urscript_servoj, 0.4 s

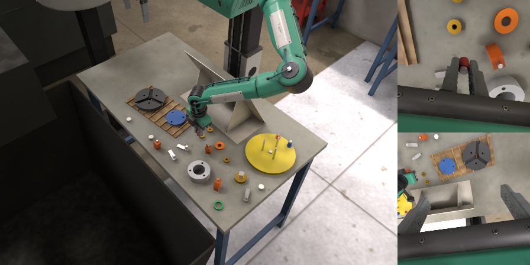R joints 90 16 -69 102 -85 111 -93, 501 5 1400, 0 0 -100, 0 -100 0, 110. L joints 56 56 -97 106 59 -63 59, 456 302 950, 0 0 -100, 0 100 0, 16. Torso joints 911. Base. Camera 1043 1001 2023, -42 -50 -76, -76 65 -1
servoj([1.5712, 0.2749, -1.2016, 1.7863, -1.4896, 1.9318, -1.6155]) # right
rq_move(0) # right
servoj([0.9808, 0.9793, -1.6935, 1.8574, 1.0273, -1.1027, 1.0337]) # left
rq_move(218) # left
set_torso([0.911])
set_base([0.000, 0.000, 0.0000])

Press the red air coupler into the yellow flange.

servoj([1.5708, 0.2763, -1.2014, 1.7860, -1.4900, 1.9318, -1.6174]) # right
servoj([1.0071, 1.2251, -1.6617, 1.9747, 1.1074, -1.0935, 0.8749]) # left
rq_move(255) # left
set_base([0.000, 0.000, 0.0003])
